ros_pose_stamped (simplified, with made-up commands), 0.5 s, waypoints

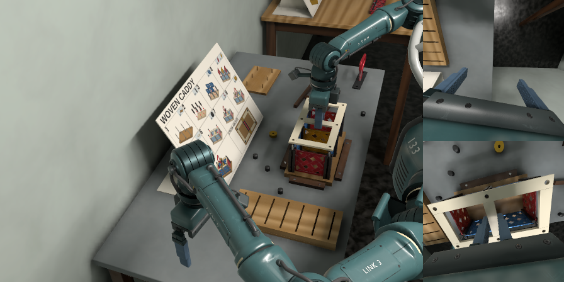R 406 -167 129, -1 0 -100, 20 -98 0, 19. L 418 399 215, 0 0 -100, 0 100 0, 110. Base. Camera 31 855 954, 46 -62 -63, -83 -55 -8
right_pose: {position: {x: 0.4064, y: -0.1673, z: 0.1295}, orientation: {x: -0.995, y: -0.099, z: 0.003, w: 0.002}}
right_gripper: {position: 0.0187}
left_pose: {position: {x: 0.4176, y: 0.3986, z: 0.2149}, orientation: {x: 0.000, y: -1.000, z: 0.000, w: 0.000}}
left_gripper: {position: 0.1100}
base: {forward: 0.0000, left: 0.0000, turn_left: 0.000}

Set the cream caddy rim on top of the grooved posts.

right_pose: {position: {x: 0.4066, y: -0.1672, z: 0.1229}, orientation: {x: -0.995, y: -0.099, z: 0.003, w: 0.002}}
right_gripper: {position: 0.0000}
left_pose: {position: {x: 0.4175, y: 0.3984, z: 0.2150}, orientation: {x: 0.000, y: -1.000, z: 0.000, w: 0.000}}
